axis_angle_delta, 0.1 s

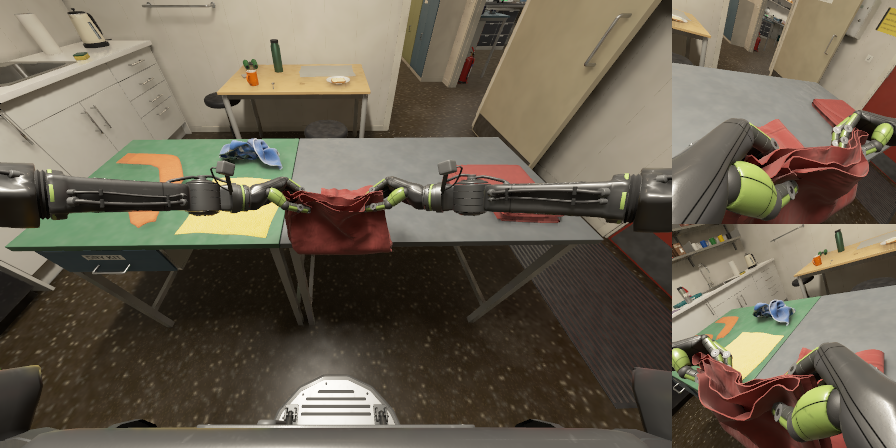R 505 -76 945, -20 84 -51, 97 25 4, 0, tips 14 42 123, 21 55 126, 4 55 125, -13 49 122, -28 51 109. L 502 71 946, -21 -84 -50, -96 27 -5, 2, tips 15 -39 123, 21 -56 125, 4 -56 125, -12 -51 122, -28 -52 109. Base. Head 0 48. Camera 102 0 1328, 67 0 -74, 0 -100 0

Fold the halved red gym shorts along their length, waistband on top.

right position: 1.7 0.1 -0.6; rotation: -0.31 0.94 -0.15 3.3; thumb: 0.3 1.8 -0.8; index: -0.1 -1.3 -0.5; middle: 0.1 -0.5 -0.3; ring: 0.0 0.0 0.0; little: 0.0 0.0 0.0
left position: 1.7 0.0 -0.6; rotation: 0.26 0.93 0.26 3.8; gripper: 0.0; thumb: 0.3 -1.9 -0.8; index: 0.0 1.2 -0.5; middle: 0.1 0.5 -0.2; ring: 0.0 0.0 -0.1; little: 0.0 0.0 0.0
base: 0.0 0.0 0.0
